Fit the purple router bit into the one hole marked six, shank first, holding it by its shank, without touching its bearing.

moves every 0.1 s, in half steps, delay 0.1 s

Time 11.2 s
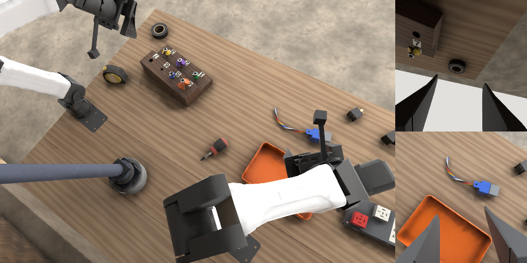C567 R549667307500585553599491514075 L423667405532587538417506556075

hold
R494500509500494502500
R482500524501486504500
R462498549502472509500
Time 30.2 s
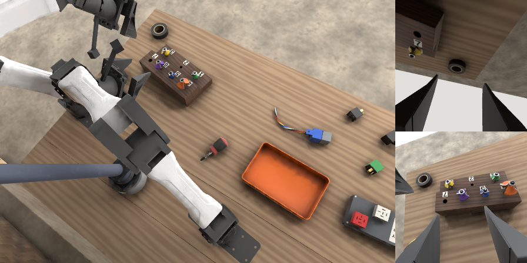C567 R441661368547567558575505434075 L423667405532587538417506556075

done
